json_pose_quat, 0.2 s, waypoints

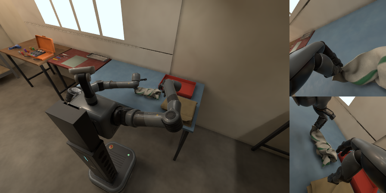R 517 -323 192, 13 12 -98, 72 67 18, 72, tips 17 3 123, 28 91 124, 6 91 124, -17 91 121. L 593 -22 95, 1 1 -100, -79 -61 -1, 0, tips 14 -39 123, 24 -48 124, 6 -50 126, -13 -48 121. Base. Camera -324 -508 965, 66 28 -70, 40 -92 1
{"right": {"position": [0.517, -0.323, 0.192], "rotation": [0.033, 0.398, 0.913, 0.083], "gripper": 0.072, "thumb": [0.017, 0.003, 0.123], "index": [0.028, 0.091, 0.124], "middle": [0.006, 0.091, 0.124], "ring": [-0.017, 0.091, 0.121]}, "left": {"position": [0.593, -0.022, 0.095], "rotation": [0.005, -0.898, 0.441, -0.003], "gripper": 0.000, "thumb": [0.014, -0.039, 0.123], "index": [0.024, -0.048, 0.124], "middle": [0.006, -0.050, 0.126], "ring": [-0.013, -0.048, 0.121]}, "base": [0.000, 0.000, 0.000]}

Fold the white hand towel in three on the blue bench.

{"right": {"rotation": [0.032, 0.405, 0.910, 0.081], "thumb": [0.017, 0.002, 0.123], "middle": [0.006, 0.092, 0.124]}, "left": {"position": [0.595, -0.024, 0.114], "rotation": [0.011, -0.873, 0.487, -0.010], "thumb": [0.021, -0.068, 0.110], "index": [0.022, -0.031, 0.116], "middle": [0.006, -0.039, 0.120], "ring": [-0.012, -0.048, 0.121]}, "base": [0.000, 0.000, 0.001]}
